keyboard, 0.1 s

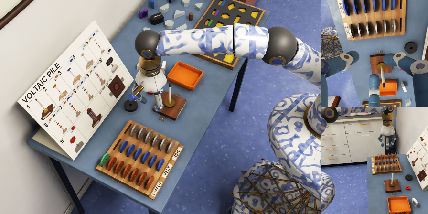R -30 941 688, 2 100 1, -42 0 91, 41, tips 0 -35 146, 22 12 147, -22 12 147. Base. Camera 1171, 0 82 57, 100 0 0

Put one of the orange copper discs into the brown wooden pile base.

> a10 f15 s5 e6 x18 thumb 0 3 0
